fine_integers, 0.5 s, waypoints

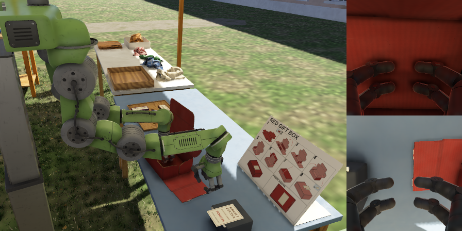R 507 -313 104, 0 17 -99, -1 99 17, 29, tips 18 -22 130, 18 22 131, -18 22 131, -18 -22 130. L 507 46 0, 1 1 -100, -1 100 1, 28, tips 19 22 131, 18 -22 130, -18 -22 131, -18 22 131. Base. Camera -62 -989 848, 46 77 -45, 87 -50 3
50657,-31299,10406,-190,31270,2702,2869,1843,-2229,13033,1842,2240,13054,-1842,2237,13073,-1842,-2225,13049,50720,4618,41,-157,31300,95,2815,1900,2212,13053,1842,-2203,13029,-1842,-2194,13059,-1842,2235,13077,0,0,0

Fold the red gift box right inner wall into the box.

48493,-29251,10641,-6736,31042,3039,4476,1843,-3030,13133,1842,3044,13055,-1842,3038,13074,-1842,-3028,13050,50480,4783,-759,-168,31341,157,3306,1800,2415,13152,1842,-2500,13331,-1842,-2538,13202,-1842,2258,13123,-2,-4,0
